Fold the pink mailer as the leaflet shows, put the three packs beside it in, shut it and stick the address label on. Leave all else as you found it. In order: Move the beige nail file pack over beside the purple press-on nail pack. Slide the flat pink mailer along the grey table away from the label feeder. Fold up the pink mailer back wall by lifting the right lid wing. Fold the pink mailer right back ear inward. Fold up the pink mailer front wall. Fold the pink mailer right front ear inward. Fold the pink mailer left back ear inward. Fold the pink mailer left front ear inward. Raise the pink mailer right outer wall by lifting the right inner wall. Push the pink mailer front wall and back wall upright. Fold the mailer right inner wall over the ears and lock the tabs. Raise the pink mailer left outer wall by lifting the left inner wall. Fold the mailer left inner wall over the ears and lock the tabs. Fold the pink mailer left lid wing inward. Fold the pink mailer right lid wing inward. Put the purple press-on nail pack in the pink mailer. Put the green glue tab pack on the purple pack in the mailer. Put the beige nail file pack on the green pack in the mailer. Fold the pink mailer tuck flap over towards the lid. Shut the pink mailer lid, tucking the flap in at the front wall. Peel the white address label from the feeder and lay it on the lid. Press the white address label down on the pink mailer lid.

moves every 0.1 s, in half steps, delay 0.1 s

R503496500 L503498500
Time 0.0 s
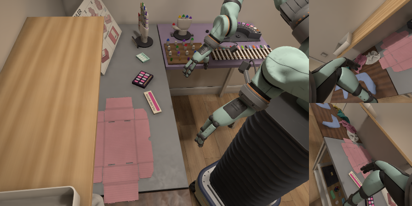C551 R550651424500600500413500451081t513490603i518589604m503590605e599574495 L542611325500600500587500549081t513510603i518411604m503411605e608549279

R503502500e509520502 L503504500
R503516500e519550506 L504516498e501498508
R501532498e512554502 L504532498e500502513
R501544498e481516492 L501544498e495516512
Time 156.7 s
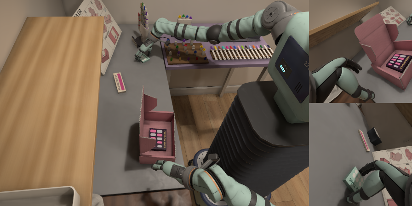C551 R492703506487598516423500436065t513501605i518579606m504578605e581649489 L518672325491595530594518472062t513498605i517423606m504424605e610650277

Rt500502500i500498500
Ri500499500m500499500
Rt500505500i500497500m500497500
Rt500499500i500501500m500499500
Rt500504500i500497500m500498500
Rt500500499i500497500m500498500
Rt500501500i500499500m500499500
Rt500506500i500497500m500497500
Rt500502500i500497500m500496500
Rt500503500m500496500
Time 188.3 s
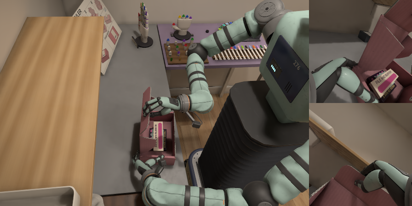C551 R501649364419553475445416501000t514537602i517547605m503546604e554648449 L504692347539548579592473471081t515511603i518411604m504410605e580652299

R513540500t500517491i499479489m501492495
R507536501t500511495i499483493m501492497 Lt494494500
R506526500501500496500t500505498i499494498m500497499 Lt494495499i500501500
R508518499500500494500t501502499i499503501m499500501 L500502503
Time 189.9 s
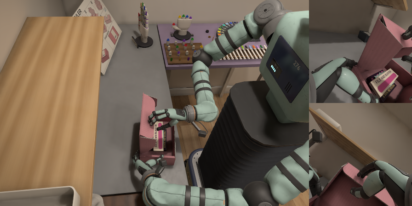C551 R508665364422558475440420501035t513517604i518562605m504568605e560656449 L504692348539548579592473471081t517509602i518411604m503410605e580653299

R512464502499500473500t500495500i500505500m499502500e495494496
R502454501500500469500t500497500i500503500 Lm500500501
R493450502500500466500t500495500i500504500m499504500 Lm501500500
R486450504500500463500i500503500 Lt492495500
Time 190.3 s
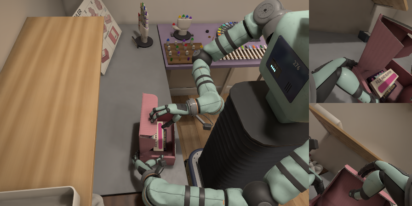C551 R510659363435572475425434501046t512511605i518568605m504571605e560655448 L504692348539548579592473471081t517510602i518411604m503411605e580652299

R483454504500500463500m500501501
R485462503500500466500t500497500i500503500m500501501e487486468 Lt491495500
R483468501500500466500m500499500e478474473
R480470502500502466500e472466477
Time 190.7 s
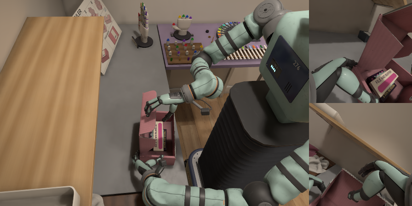C551 R508650364458587475410457501052t512507605i518571605m503573605e558653442 L504692347539548579592473471081t517509602i518411604m504410605e580653299

R482474503499502467500e470462480
R483482501500500466500e469462487
R480490502498500465500m500501500e471460491 Lt490495500
R480496502498500465500e471458497
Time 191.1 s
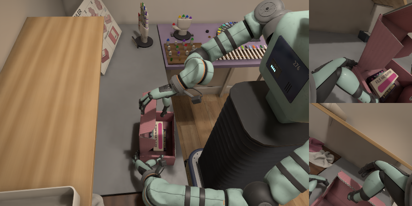C551 R504646364482595475402482502054t512506605i518573605m503573605e552645438 L504692347539548579592473471081t517509602i518411604m504410605e580653298

R480502502500500466500e472456500
R480506502500500466500t500502500i500498500m500497500e474458499
R482510503499500467500t500503500m500498500e483466496
R485512503498500472500t501513499i499491500m500495500e486470498
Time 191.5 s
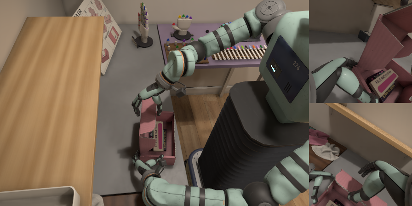C551 R500646364508596475400509502054t512506605i518573605m503573605e546636437 L504692348539548579592473471081t517509602i518411604m504410605e580653298

R490508502499500483500t500502500i500498500m500499500e487476502
R495502503499500492500t500498500i500501500e492484504 Lt489495500
hold
Rt500497500
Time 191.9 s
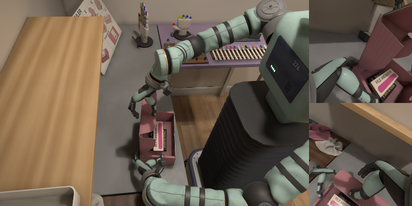C551 R498649364523594474403524502046t513511605i518569606m503570605e543631437 L504692348539548579592473471081t517509602i518411604m504410605e580653298

hold
hold
Lt489495500
hold
R502498501
Lt488495500
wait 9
Lt488494500
hold
hold
hold
Lt487494500
hold
hold
hold
hold
R496498502500500484500t500501500i500499500m500499500
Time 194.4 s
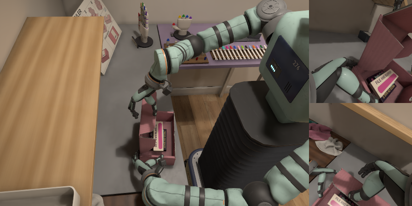C551 R498649364523594473403524502050t513508605i518571606m503570605e543630437 L504692348539548579592473472081t516510603i518411604m504410605e580652298

R492500501500500469500t500503500i500498500
R492502501500500466500t501513499i500492500m500496500e487462481
R493500502499500470500t500501500i500499500m500499500e486460486
R493500502499500476500t501511498i500492499m500495499
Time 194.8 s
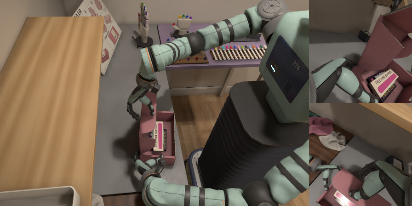C551 R497649364542587474410544502040t513515604i518566606m503568605e541625434 L504692348539548579592473472081t516510603i518411604m504410605e580652298

R496500502500500479500t500498500i500499500m500498500
R499502502500502482500t500502500i500497500m500499500
R499504502499500486500t499496501i500502500m500499501
R499504502499500489500
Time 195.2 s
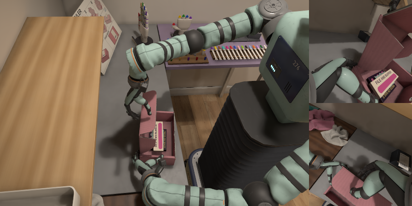C551 R496650364555579473418558502036t513516604i518564605m503566605e540620430 L504692348539548579592473472081t516510603i518411604m504410605e580652298

R499504502501500493500m500499500
R499506502500500494500
R499506502
R502506501500500497500
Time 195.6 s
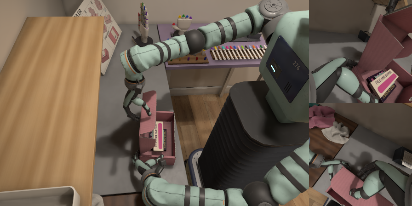C551 R496651364560575473422563502038t513514605i518565605m503565605e540618427 L504692348539548579592473472081t516510603i518411604m504410605e580652298

R502508501
R502508501
R503510503500500503500
R509520502500500513500
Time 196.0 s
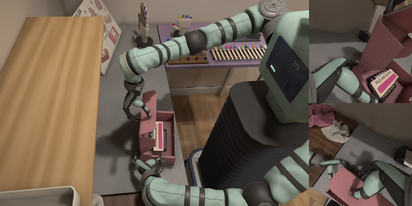C551 R496654364561575473423563501039t513514605i518565605m503565605e541619427 L504692348539548579592473472081t516510603i518411604m504410605e580652298

R514528502501502524500
R516522503501502530500
R514512502501500533500t500505499i500498500m500497500
R513508500500500534500t500501499i500495500m500495500
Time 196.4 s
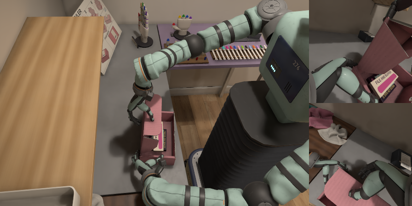C551 R498658364548583473414551502041t513511605i518565605m503565605e542627433 L504692348539548579592473472081t515509603i518411604m504411605e580652298

R512506502502500535500t500501500
R512506502502500535500i500495500m500496500
R514506502500500537500t500509500i500498500m500499500
R523508501500500537500
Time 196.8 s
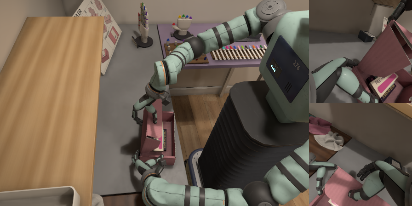C551 R500660364521594474403523503037t514510605i518560605m503560605e544634439 L504692348539548579592473472081t515509603i518411604m504411605e580652299

R528510500502500535500
R534514500502500535500t499505499
R537514500502500535500t499506499i500496499m500497499
R537516500502500535500
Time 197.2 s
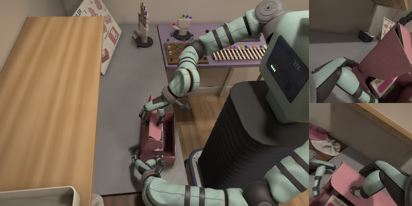C551 R505662364498597474400499503029t514518604i518560605m503560605e548641444 L504692348539548579592473471081t515509603i518411604m504411605e580652299

R534516500501500533500m500496499e516522516
R521510500499500520500
R507504501499500507500
hold
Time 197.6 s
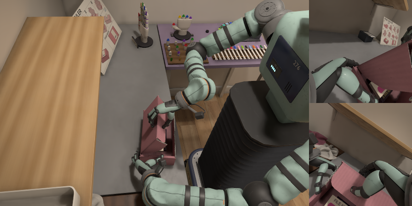C551 R511665364477594474403477503027t514520604i518559605m503559605e551646447 L504692348539548579592473472081t515509603i518411604m504411605e580652299

R500500500
hold
R504504501500500506500
R518514500502500520500
R528522500503500531500
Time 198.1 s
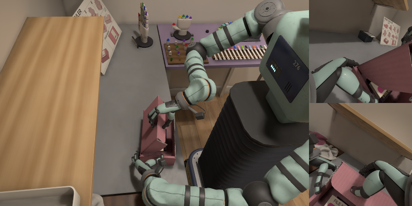C551 R511665364475593475403475502027t514520604i518558605m503559605e552646448 L504692348539548579592473472081t515509603i518411604m504411605e580652299

R531524500502500535500
R528528500500500534500 Lt488495499
R526530501500500534500e513514503
R524530499502500535500e511512499
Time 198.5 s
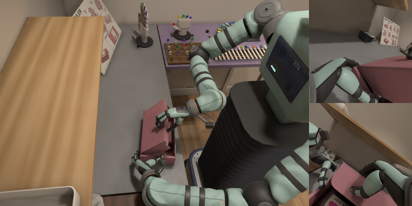C551 R516669364455586476411455502026t514520604i518558605m503559605e556651449 L504692348539548579592473472081t515509603i518411604m504411605e580652299

R521530500500500537500e514514496 Lt488495500
R517530501500500537500
R514532502502500535500 Lt488495500
R513532500501500530500
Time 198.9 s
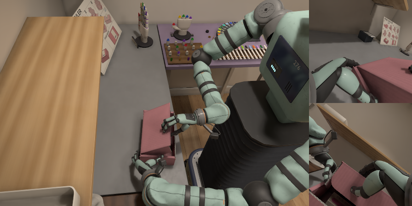C551 R521676364432569476429430502026t514520604i518558605m503559605e559655448 L504692348539548579592473472081t515510602i518411604m504411605e580652299

R513530500500500513500
R512526502500500494500
R507512501500500479500t500504500
R504502501500500469500e494494508
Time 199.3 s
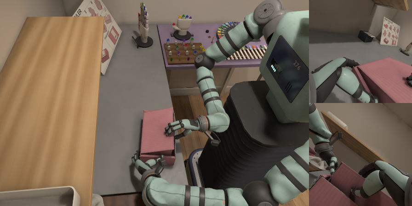C551 R524682364425562476436423502027t514519604i518558605m503559605e563658447 L504692348539548579592473472081t516509603i518411604m504411605e580652299

R502498501500500466500
R500494500500500463500t501506499i500498500
R499494502500500463500
R499496502498500465500t501503499i499500500m500497499e492496504
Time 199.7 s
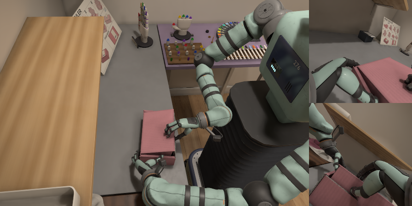C551 R525683364440576476421439502028t513518605i518557604m503560605e562657448 L504692348539548579592473472081t516509603i518411604m504411605e580652299

R500498500498500465500t500499500i500501500m500499500
R503498500500500466500t499497501m500501500
R507504501500500466500m500501500
R510510501499500470500m500499500e501500498
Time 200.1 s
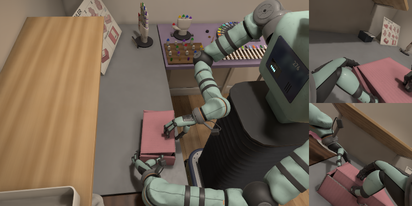C551 R526683364464590475407463502026t514520604i517557605m503561605e562657449 L504692348539548579592473472081t516510603i518411604m504411605e580653298

R511516499498500480500t500499500e501498498
R510520501501500490500t499503500i500501501m500495500e503502500
R506520502500500494500t500507498i500499500m500498499
R502514501t500515497i500494499m500497499
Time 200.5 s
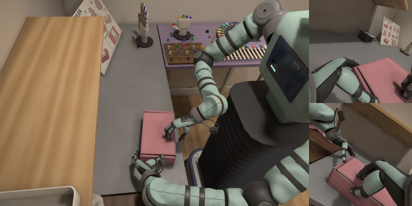C551 R528686363482595475402482502029t513518605i518558605m503562606e562657449 L504692348539548579592473472081t515509603i518411604m504411605e580652299

R502506501500500497500t500501500i499500500m500497500
Ri500502501
Rm500496501
Rm500495501
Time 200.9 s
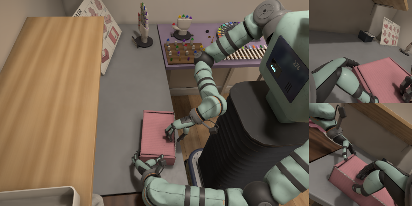C551 R529688364483595474401483502020t513526604i517555605m504561605e563658449 L504692348539548579592473472081t515509603i518411604m504411605e580652299

hold
Rm499494501
hold
Rm499494500
Rm500493500
R502506501 L502498501
R502498501m500493499 L500486500
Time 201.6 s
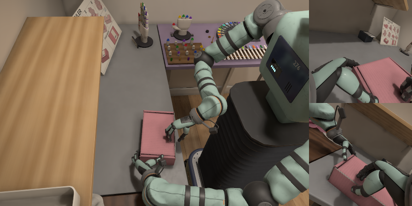C551 R529687364483595474402482502025t513521605i518558606m503560606e562658449 L504692348539548579592473471081t515509603i518411604m504411605e580652299

R502484504 L498476496
R503454518 L495472488500502503500
R503434531m500502500e496494520 L494468474t500501500
R500448537m500504500e495490525 L496462449t507505501
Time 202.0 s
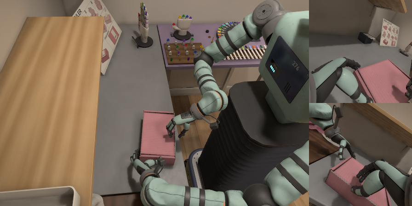C551 R529681366484595474401484502022t513521605i518558606m503553605e563658450 L503687345539548578592474471081t504505602i518411604m504411605e580651297

R496466539502500501500m500504500e495492527 L499460433t508505501
R492476538502500504500e495492530 L503462440
R487478537502500504500e494490532 L505470457t503501500
R483478538502500504500e493486533 L504478477499500502500
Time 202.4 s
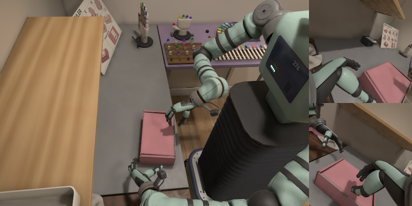C551 R527674374482595475402482502024t513521605i518558606m503557605e562657456 L502680332538548579592474471081t512510603i518411604m504411605e580647291

R479480540503500505500e492482535 L506486492497502503500
R476480540503500505500e489480535 L507488498496504502500
R475482539502500507500e489476538 L507488498495504503500t500499500i500501501m500502500
R469484539504500508500 L505490497495504506500
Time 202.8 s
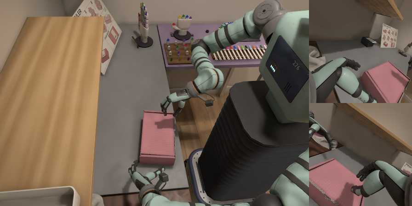C551 R522670383479595477402478501024t513521605i518558606m503557605e560653464 L503677330539551577592475470081t512510603i518411604m504411605e580645288

R465484541504498508500 L505490497494506508500t500499501
R461484540504498508500 L506490500491506508500
R458486540505500510500 L506488500491506508500t500497501i500504501m500503500
R454488542505500512500 L506490500489508509500i500503501
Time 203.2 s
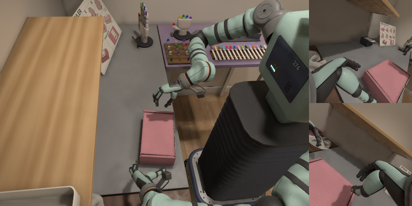C551 R513667392473594479404472499024t513521605i518558606m503557605e559647473 L504676329539558572592478467081t512509604i518412605m504412605e581644286

R451488542505498512500e491464539 L506490500488510511500t500496501m500504501
R448488543505498512500e490462536 L507490501488510511500t500494501i500502500m500502500
R444488544504500514500e496466533 L508490499487510512500t500498500i500499499
R440490543504500514500e498468527 L507492498486510514500t500497500i500503500m500503500
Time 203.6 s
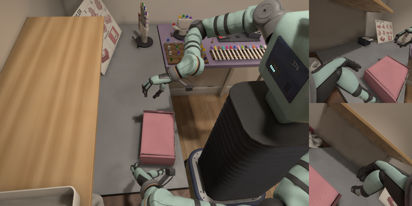C551 R501664401464592483407463497024t513521605i518558606m503557605e557640481 L505674328539567563591483463075t513504605i518416606m504416605e582643285

R437492544506498515500e499472523 L507492501484510516500t500496501i500502501
R433492545506500518500e497474519 L506492502483510517500t500499500i500501500m500501500
R430494546506500518500 L507492501485512518500t500496500i500504500m500505500
R426494547506500518500 L509494502483512520500t500498499i500502499
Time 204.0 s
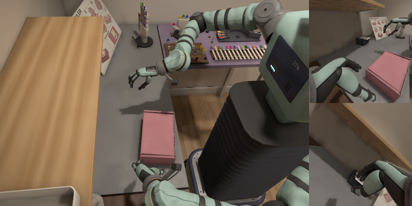C551 R486663411454588486412453495024t513521605i518558606m503557605e557633487 L506673328534579551590489457071t513501605i518418606m504418605e583643283

R423494548506500518500 L509494502482512521500t500497499i500506499m500505500
R420496548504500519500 L509492502482512521500t500496500i500504500m500505500
R416496547504500519500t500499500i500501500m500501500e488492490 L509494502481512523500t500495500i500505500m500505500
R412496549505502522500e484496481 L509496502481512526500t500494500i500506500m500505500
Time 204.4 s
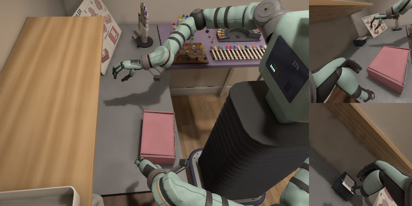C551 R470663421443582490418443493024t513521605i518558606m503557605e556630488 L507673328526589539587496451062t513498604i517423605m504424605e585643281

R421498544504502519500 L509494502481510526500i500509500m500505500
R459498523502500510500 L510494503482510527500t500495500i500505500m500505500
R492496506 L509496502485508524500t500495500i500505500m500505500
L507496501491506514500t500495500i500503500m500504500
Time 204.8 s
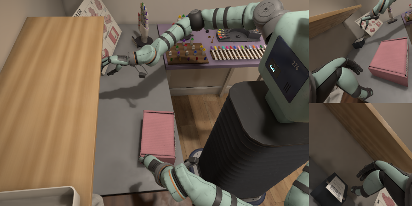C551 R453663429434575492426434491025t513520605i518559606m503558605e553629485 L508673328507597522582507443048t513491604i517431605m504431605e590645279

L504496501495502506500t500495500i500504500m500502500
L503498503499500502500t500501500i500501500
Lt500496500i500503500m500502500
Lt500499500i501500500m500501500
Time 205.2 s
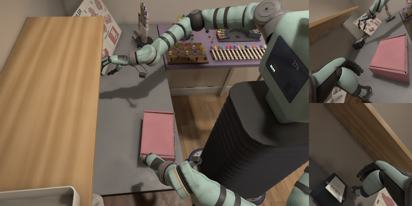C551 R454662429434575492426433491025t513520605i518559606m503558605e553629485 L508673328503598519580509441041t513488604i517434605m504434605e591646279

L503498500t500499500
Lt500501500i500499500
hold
R501496498
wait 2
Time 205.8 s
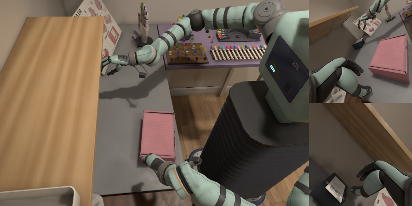C551 R454662429434575492426433491025t513520605i518559606m503558605e553630485 L508673328503598519580509441040t513487604i518435605m504435605e591646279

R503496500
R503504497e514552486 L502504501e495492490
R503522497e534618469 L502520501e492486472
R502536501e542644454 L501532498e488490464
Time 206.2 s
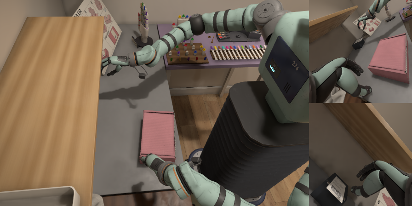C551 R454664428434575492426434491026t513520605i518559606m503558605e555634484 L508674328503598519580509441040t513487604i518435605m504435605e591645278

R500532503e538632443 L501530498e487494468
R502514504e532602438 L501514498e489486475
Re523558448 Le492480485
R505492504500502503500
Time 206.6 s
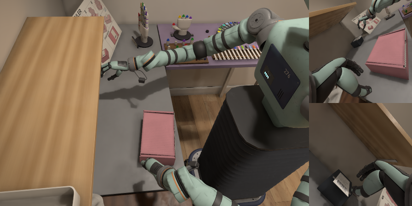C551 R453670429435575492425434491026t513520605i518559606m503558605e563661473 L508680328503598519580509441040t513487604i518435605m504435605e589643271

hold
R503498500 L503498503
hold
Re495494506
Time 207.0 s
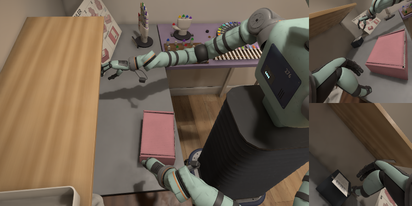C551 R454669429434574492426433491026t513520605i518559606m503558605e564664470 L508680328503598519580509441040t513487604i518435605m504435605e589641270

Re487478525
Re481464539
Re478456539
Re476452537
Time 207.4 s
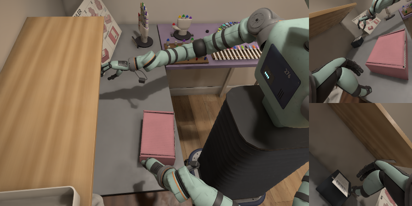C551 R453669429433574493426433491026t513520605i518559606m503558605e562660475 L508680328503598519580509441040t513487604i518435605m504435605e589641270

Re481462526
hold
hold
hold
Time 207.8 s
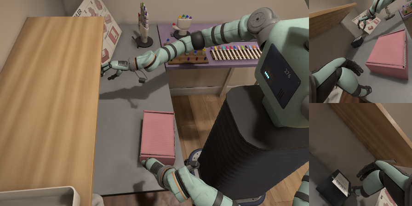C551 R453669429434574493426433491026t513520605i518559606m503558605e559653480 L508680328503598519580509441040t513487604i518435605m504435605e589641270

R487536497498500512500
R474574491496502520500
R471578488499502517500
R471560491500500513500e496526421
